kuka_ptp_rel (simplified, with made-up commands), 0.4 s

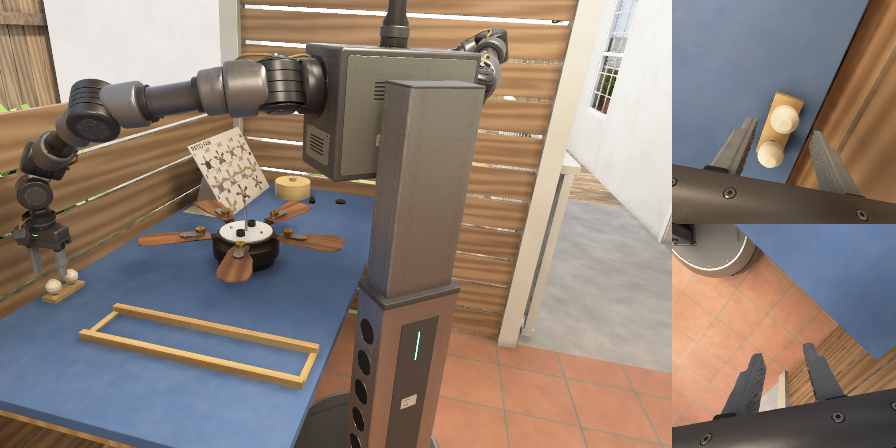R joints 115 52 -122 125 -72 6 56, 426 -349 1067, 0 0 -100, 97 24 0, 40. L joints 71 69 -121 48 -45 25 -134, 357 759 845, 0 0 -100, 57 82 0, 56. Torso joints 840. Base. Camera -854 598 1436, 81 -43 -39, -45 -89 6

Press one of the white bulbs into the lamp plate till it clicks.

R: PTP_REL {A1 0.03, A2 0.02, A3 0.01, A4 0.10, A5 -0.01, A6 -0.02, A7 0.07}
L: PTP_REL {A1 -1.66, A2 -0.65, A3 0.27, A4 -0.93, A5 1.31, A6 0.55, A7 0.79}
